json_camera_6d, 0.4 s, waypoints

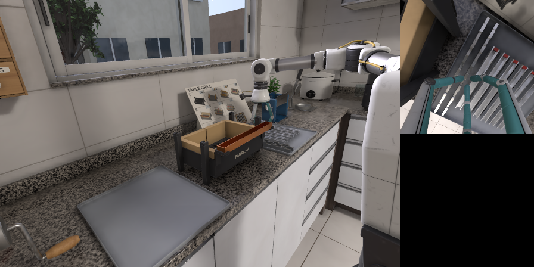R 285 -13 1003, 7 93 35, 71 -29 64, 17, tips 0 -15 199, 13 8 199, -13 7 200. Base. Camera 421, -7 -93 -35
{"arm": {"position": [0.285, -0.013, 1.003], "rotation": [-0.701, -0.207, 0.683, 0.710, -0.293, 0.640], "gripper": 0.017, "thumb": [0.000, -0.015, 0.199], "index": [0.013, 0.008, 0.199], "middle": [-0.013, 0.007, 0.200]}, "base": [0.000, 0.000, 0.000]}

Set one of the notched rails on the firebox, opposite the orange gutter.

{"arm": {"position": [0.285, -0.007, 1.005], "rotation": [-0.701, -0.209, 0.682, 0.710, -0.293, 0.641], "gripper": 0.018, "thumb": [0.000, -0.016, 0.199], "index": [0.013, 0.008, 0.200], "middle": [-0.014, 0.007, 0.200]}, "base": [0.000, 0.000, 0.000]}
